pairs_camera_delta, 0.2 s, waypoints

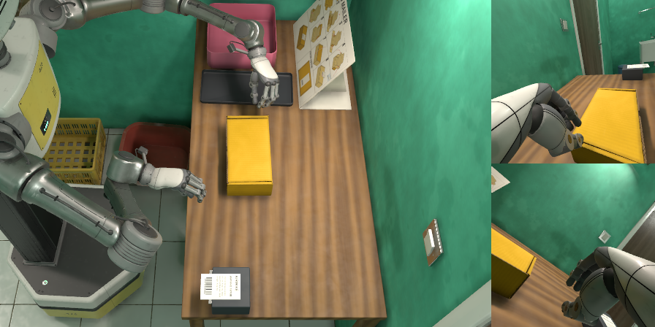R -151 89 1669, 54 56 63, 82 -17 -54, 26, tips 15 30 134, 25 71 135, 6 72 135, -11 72 131. L 43 -205 1855, -19 84 51, -69 -48 54, 12, tips 16 -36 134, 25 -63 136, 6 -65 136, -11 -66 132. Base. Camera 2418, 4 -52 -85

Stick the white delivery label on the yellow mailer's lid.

R: position x=-34 y=+86 z=-52 rotation rx=-2.5 ry=+13.1 rz=-4.0 grip=+1 thumb thumb_x=+0 thumb_y=+0 thumb_z=+0 index index_x=+0 index_y=-1 index_z=+0 middle middle_x=+0 middle_y=+0 middle_z=+0 ring ring_x=+0 ring_y=+0 ring_z=+0 | L: position x=+2 y=+13 z=-14 rotation rx=+2.8 ry=+9.9 rz=+3.4 grip=-7 thumb thumb_x=+0 thumb_y=-1 thumb_z=+1 index index_x=+0 index_y=+2 index_z=+0 middle middle_x=+0 middle_y=+3 middle_z=+0 ring ring_x=+0 ring_y=+3 ring_z=+0 | base forward=+0 left=+0 turn_left=+0.0
